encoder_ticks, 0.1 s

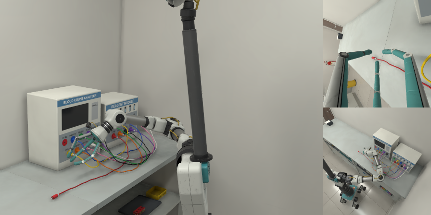R joints 96 72 -72 110 -79 52 -9, 628 -158 1026, 55 57 -60, -42 -43 -80, 38, tips 0 -25 200, 22 13 200, -22 13 200. Torso joints 222. Base. Camera -2 1280 1660, 15 -96 -23, -98 -17 6
3137,2867,1233,3303,1152,2637,1947,38,0,-25,200,22,13,200,-22,13,200,222,0,0,2048

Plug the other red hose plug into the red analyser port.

3103,2804,1210,3238,1262,2638,1743,38,0,-25,200,23,13,199,-22,12,199,221,0,0,2048
